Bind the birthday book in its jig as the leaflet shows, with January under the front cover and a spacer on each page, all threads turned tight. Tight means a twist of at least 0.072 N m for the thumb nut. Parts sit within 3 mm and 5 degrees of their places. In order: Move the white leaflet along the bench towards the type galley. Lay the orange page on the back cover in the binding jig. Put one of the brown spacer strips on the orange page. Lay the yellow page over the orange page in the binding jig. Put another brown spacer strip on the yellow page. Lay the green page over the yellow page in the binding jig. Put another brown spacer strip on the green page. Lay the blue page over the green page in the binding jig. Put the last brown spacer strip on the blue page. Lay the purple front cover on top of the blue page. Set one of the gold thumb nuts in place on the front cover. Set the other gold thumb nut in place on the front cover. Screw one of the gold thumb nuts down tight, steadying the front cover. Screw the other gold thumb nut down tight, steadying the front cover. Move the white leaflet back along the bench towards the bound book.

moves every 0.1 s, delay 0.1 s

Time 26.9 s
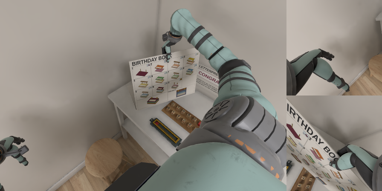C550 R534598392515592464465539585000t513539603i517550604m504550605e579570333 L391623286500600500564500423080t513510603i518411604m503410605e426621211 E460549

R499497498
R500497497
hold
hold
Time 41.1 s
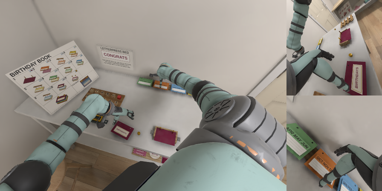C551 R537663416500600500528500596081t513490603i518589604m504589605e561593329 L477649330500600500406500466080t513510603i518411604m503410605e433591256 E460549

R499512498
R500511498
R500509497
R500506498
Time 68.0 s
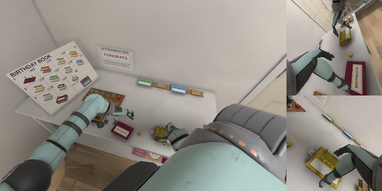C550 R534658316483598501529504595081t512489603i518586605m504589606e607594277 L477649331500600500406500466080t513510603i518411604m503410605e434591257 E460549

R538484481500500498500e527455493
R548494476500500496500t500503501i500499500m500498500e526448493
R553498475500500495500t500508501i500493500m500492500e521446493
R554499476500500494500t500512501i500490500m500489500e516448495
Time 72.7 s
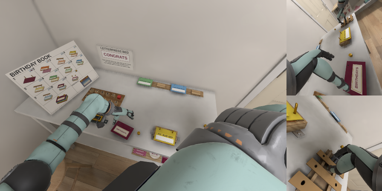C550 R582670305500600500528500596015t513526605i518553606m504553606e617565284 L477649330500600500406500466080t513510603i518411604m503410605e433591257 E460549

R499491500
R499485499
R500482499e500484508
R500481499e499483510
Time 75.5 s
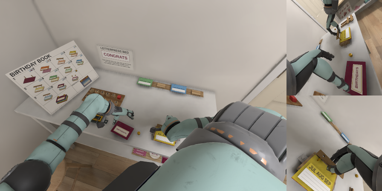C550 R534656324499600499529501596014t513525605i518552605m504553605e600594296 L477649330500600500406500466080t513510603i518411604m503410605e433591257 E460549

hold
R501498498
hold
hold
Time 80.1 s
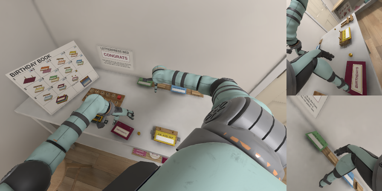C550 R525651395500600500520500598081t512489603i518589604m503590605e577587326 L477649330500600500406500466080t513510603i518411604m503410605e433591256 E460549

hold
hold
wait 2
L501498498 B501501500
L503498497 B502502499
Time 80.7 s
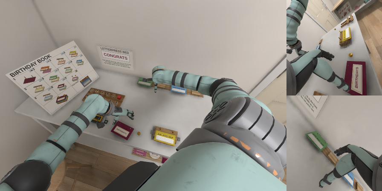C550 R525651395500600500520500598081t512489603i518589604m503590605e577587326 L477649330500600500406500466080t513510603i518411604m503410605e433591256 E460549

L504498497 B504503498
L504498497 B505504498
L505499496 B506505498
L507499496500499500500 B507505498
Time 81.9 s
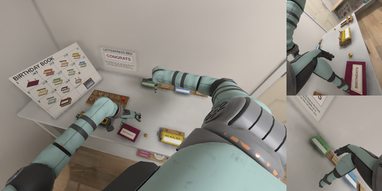C550 R525651395500600500520500598081t512489603i518589604m503590605e576587326 L488649326500600500407499464080t513510603i518411604m503410605e435594255 E460549

L513498495 B513510495
L513498494500499500500 B513509495
L512499494 B513509496
L512499495500499500500 B513510496
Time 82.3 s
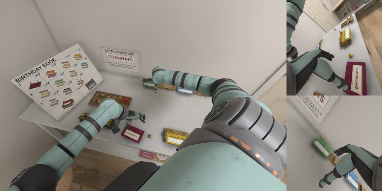C550 R525651395500600500520500598081t512489603i518589604m503590605e576587327 L493649325500600500407500462080t513510603i518411604m503410605e436595255 E460549

L512498495 B512510495
L511498495501499500500 B512509495
L511498495 B511508496
L510498496500499500500 B510508497
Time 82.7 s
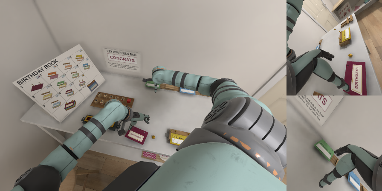C550 R525651395500600500520500598081t512489603i518589604m503590605e577587326 L499649323500600500408500461080t513510603i518411604m503410605e439595255 E460549

L510498496 B510507497
L509498496 B509506497
L507499496 B508506497
L506499496 B506505497
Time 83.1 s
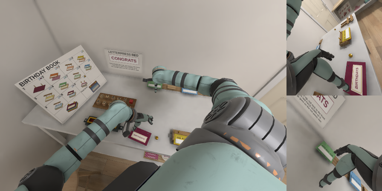C551 R525651395500600500520500598081t512489603i518589604m503590605e577587326 L503649322500600500408500460080t513510603i518411604m503410605e440595255 E460549

L505498497500499500500 B505504498
L505498497 B504503499
B503503499
L501498498
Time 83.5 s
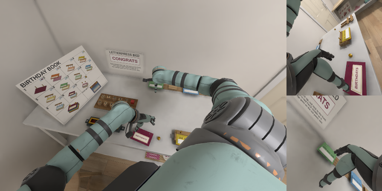C550 R525651395500600500520500598081t512489603i518589604m503590605e577587326 L505649321500600500409500460080t513510603i518411604m503410605e442596255 E460549

hold
hold
hold
R501499507
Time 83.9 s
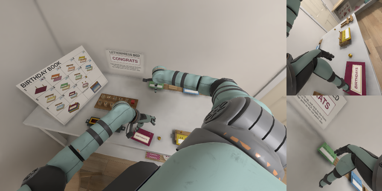C550 R525651395500600500520500598081t512489603i518589604m503590605e577587326 L505649321500600500409500460080t513510603i518411604m503410605e442596255 E460549

R502500518
R503502531
R505504541
R505511540
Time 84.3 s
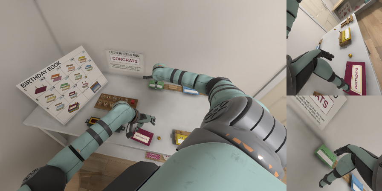C550 R527652406500600500520500598081t512489603i518589604m503590605e569587331 L505649321500600500409500460080t513510603i518411604m503410605e441596255 E460549

R504517533501501500500
R503519519
R502516506
R501508499
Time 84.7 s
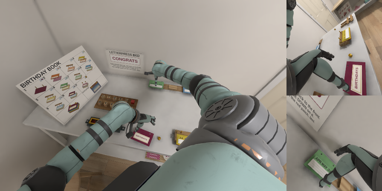C551 R528660418500600499521501598081t512489603i518589604m503590605e556590333 L505649321500600500409500460080t513510603i518411604m503410605e442596254 E460549

hold
R500498498
hold
R500499499
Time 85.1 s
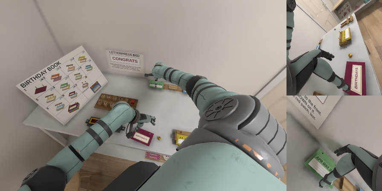C550 R528662418500600500521500598081t512489603i518589604m503590605e555590333 L505649321500600500409500460080t513510603i518411604m503410605e441596255 E460549

R500504498
R499509498
R500511498
R500511498
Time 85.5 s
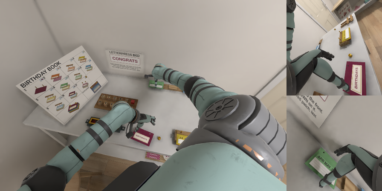C550 R528665418500600500521500598081t512489603i518589604m503590605e552591333 L505649321500600500409500460080t513510603i518411604m503410605e441596255 E460549

R500509498
R499506498
R500502498
hold
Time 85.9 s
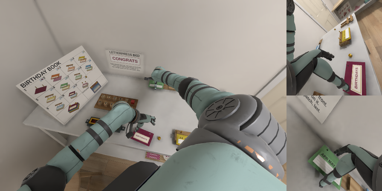C550 R528670418500600500521500598081t512489603i518589604m503590605e547592333 L505649321500600500409500460080t513510603i518411604m503410605e442596255 E460549

hold
Rt500503501i500497501m500497500
Rt500508501i500492501m500491500
Rt500511501i500489501m500487500
Rt500507500i500495500m500494500
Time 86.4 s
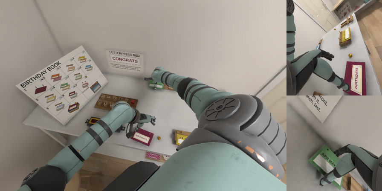C550 R528670418500600500521500598074t512496604i518582606m503582605e547592333 L505649321500600500409500460080t513510603i518411604m503410605e442596255 E460549

Rt500501500i500501500m500495500
Rt500505501i500499500m500499500
hold
R500495498t500507501i500496500
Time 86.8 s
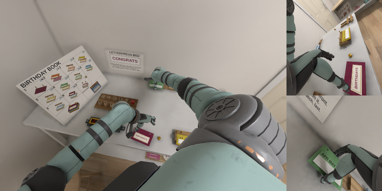C550 R528670418500600500521500598072t512496604i518581605m503581605e547592333 L505649321500600500409500460080t513510603i518411604m503410605e442596255 E460549

R500492498t500506501m500498500
R500487497m500497500
R500482497
R500480498
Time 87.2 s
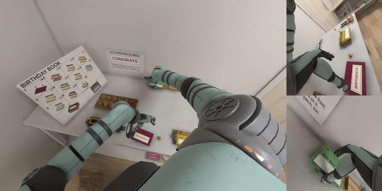C551 R528666418500600500521500598072t512497604i518581605m503581605e553591333 L505649321500600500409500460080t513510603i518411604m503410605e442596254 E460549

R500481498
R500487498
hold
hold
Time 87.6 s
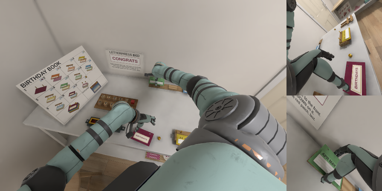C550 R528661418500600500521500598072t512497604i518581605m503581605e556590333 L505649321500600500409500460080t513510603i518411604m503410605e441596255 E460549

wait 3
R499497498
hold
R499498498
hold
hold
R500488496499500499500
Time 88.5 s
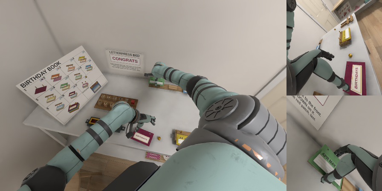C550 R528661418500600500521500598072t512497604i518581605m503581605e556590333 L505649321500600500409500460080t513510603i518411604m503410605e441596255 E460549

R502479491499500498500
R508480474499500498500e536492493
R514485456e551492485
R518491444e553492479
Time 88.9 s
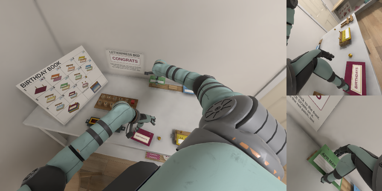C551 R531655410503600499521500598072t512497604i518581605m503581605e571587329 L505649321500600500409500460080t513510603i518411604m503410605e442596254 E460549

R519496439500500500500e549490477
R519498438
R519499439
R519499439
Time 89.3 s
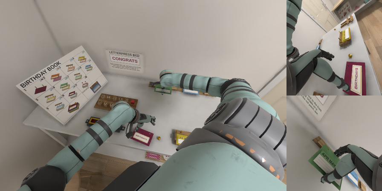C550 R538653385503600500521499598072t512497604i518581605m503581605e591582319 L505649321500600500409500460080t513510603i518411604m503410605e441596255 E460549

R519499439
R519499438
R520500438e525482477
R520500438e522483477
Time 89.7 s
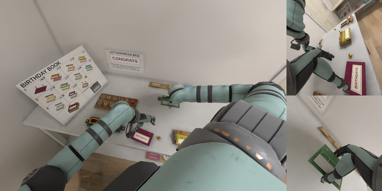C550 R546653358502600500521500598072t512497604i518581605m503581605e604575308 L505649321500600500409500460080t513510603i518411604m503410605e441596255 E460549

R520500438e520485476
R519499439e519487474
R519499439e517489472
R519501441e515492470
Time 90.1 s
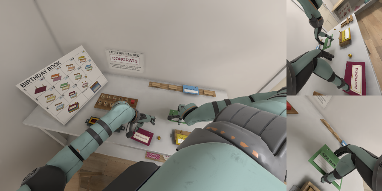C550 R555653332502600500521500598072t512497604i518581605m503581605e612569296 L505649321500600500409500460080t513510603i518411604m503410605e441595255 E460549

R517503447e512495472
R511507463
R505512480
R502509492
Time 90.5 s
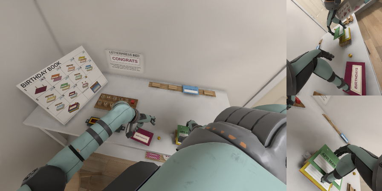C550 R561656313502600499521500598072t512497604i518581605m503581605e615570287 L505649322500600500409500460080t513510603i518411604m503410605e441596255 E460549

hold
hold
hold
hold
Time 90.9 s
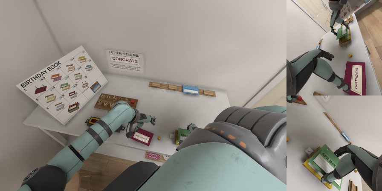C550 R561657312502600499521500598072t512497604i518581605m503581605e615570286 L505649321500600500409500460080t513510603i518411604m503410605e441596255 E460549

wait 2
R500499500
hold
Rt499505501
hold
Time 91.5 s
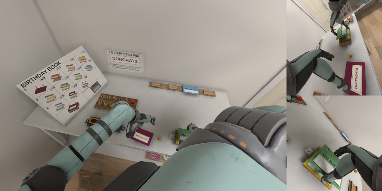C550 R561658312502600499521500598072t512497604i518581605m503581605e615570286 L505649321500600500409500460080t513510603i518411604m503410605e441596255 E460549

hold
R499499499
R499500499
R500502499
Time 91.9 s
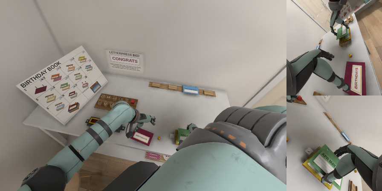C550 R561658312502600499521500598072t512497604i518581605m503581605e615571286 L505649321500600500409500460080t513510603i518411604m503410605e441596255 E460549

R500503499
R499503499500501500500
R499503500
hold
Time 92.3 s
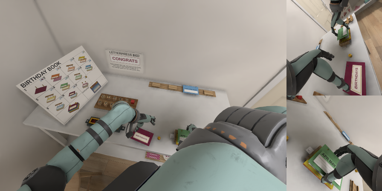C550 R561660312502600499522501597072t512497604i518581605m503581605e615572285 L505649321500600500409500460080t513510603i518411604m503410605e441596255 E460549

R500500499
hold
hold
R499498499
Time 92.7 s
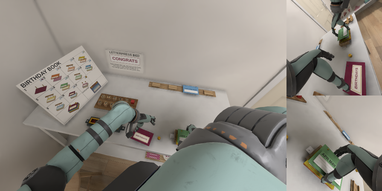C550 R561660312502600499522501597072t512497604i518581605m503581605e615573285 L505649321500600500409500460080t513510603i518411604m503410605e441596255 E460549

R499500499
R499504499
R500506499
R500505499t501505501
R500503499t501503500i500499500m500499500
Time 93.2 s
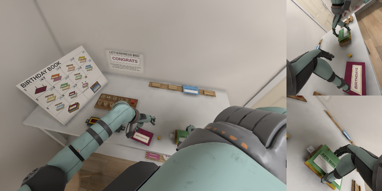C550 R561663312502600499522501597072t512497604i518581605m503581605e614575284 L505649321500600500409500460080t513510603i518411604m503410605e441596255 E460549

Rt499500500i500500501m500500501
Rt500499500i500501500m500501500
Rt499498500i500502500m500502500
Rt500498500m500502499
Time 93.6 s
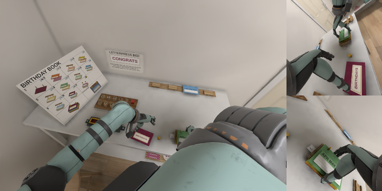C550 R561663312502600499522501598074t512495604i518582605m503582605e614575284 L505649321500600500409500460080t513510603i518411604m503410605e441596255 E460549

Rt500497500i500503500m500503500
Rt501495499i500507499m500507500
hold
hold
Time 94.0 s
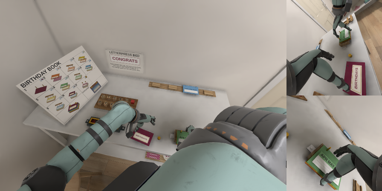C550 R561663312502600499522501598081t512491604i518588605m503587605e614575284 L505649321500600500409500460080t513510603i518411604m503410605e441596255 E460549

hold
R499494499
R499486499e502489507
R506479497
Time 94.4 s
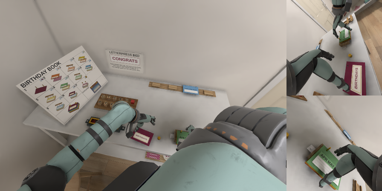C550 R561662312502600499522501597081t512489603i518590604m503590605e615573285 L505649321500600500409500460080t513510603i518411604m503410605e441596255 E460549

R518475494
R531480489
R544490485501500502500e503452505
R551497482502499502500t500505501i500494501m500494500e501457505
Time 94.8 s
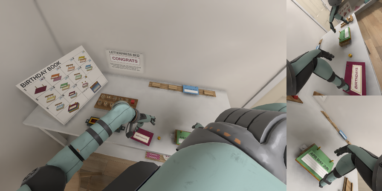C550 R571653309502600499522501597081t512489603i518590604m503590605e617554288 L505649321500600500409500460080t513510603i518411604m503410605e441595255 E460549

R553499480501499501500t500511501i500489501m500488500e497467508
R542500484t500513501i500488501m500487500e494481513
R521499493t500513500i500488500m500488500
Rt500512500i500488500m500488500
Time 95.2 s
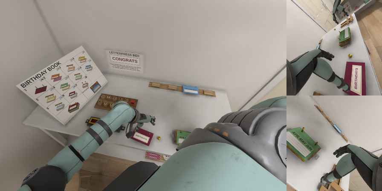C550 R591654302499600500521500598066t513500604i518578605m503578605e615544292 L505649322500600500409500460080t513510603i518411604m503410605e441596255 E460549

Rt500512500i500488500m500488500
R499499499500500499500t500514500i500488500m500488500
Rt500512500i500488500m500488500
Rt500504500i500498500m500496500
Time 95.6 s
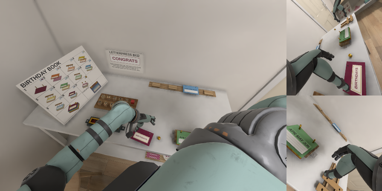C550 R592654302500600500521500598037t513515605i518564605m503564605e616544292 L505649321500600500409500460080t513510603i518411604m503410605e441596255 E460549

R499498499t500502500i500497500m500499500
Ri500497500m500498500
Rt500504500m500496500
Rt500502500i500499500m500499500
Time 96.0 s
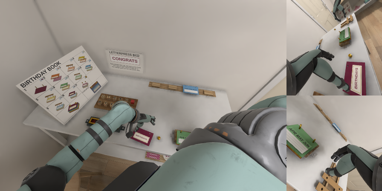C550 R591653302500600500521500598029t513518605i518559605m503560605e616544292 L505649321500600500409500460080t513510603i518411604m503410605e441596255 E460549

Rt500505499i500497499m500499499
Rt500501500i500499500m500499500
Rt500504499i500497499m500498500
R498499500 L498499499 B499499500
R496499500t500499500i499500500m500501500 L496499500 B498498500
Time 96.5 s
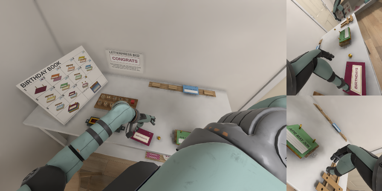C550 R591653302500600500521500598022t513522604i518556605m503557605e616544292 L505649321500600500409500460080t513510603i518411604m503410605e441596255 E460549

R496498500t500502500i500499500m500499500 L496498500 B497498500
R496498500t500499501i500501501 L496498500 B496497500
R494499500t500502500i500499500 L494498499 B496496500
R493499500t500499500i500501500 L493498500 B495496500
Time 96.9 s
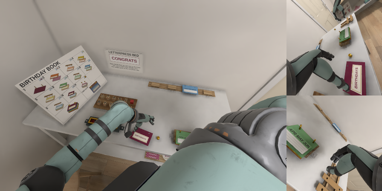C550 R590653302500600500521500598020t513523604i518555605m503557605e616545292 L503649322500600500409500460080t513510603i518411604m503410605e440596255 E460549

R492499501t500499500i500501500 L492499501 B494495500
R491498500 L491499500 B493494500
R490498500 L491499500 B493494500
R490499501 L490499501 B492494500
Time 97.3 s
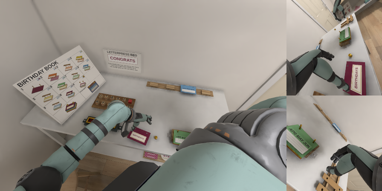C550 R586653303500600500521500598021t513523604i518556605m503556605e617547291 L499649322500600500409500459080t513510603i518411604m503410605e438596254 E460549

R488499501 L488498501 B491493500
R488498501 L488498501 B490492500
R487498502 L487499501 B490492500
R487499501 L487499502 B490491500
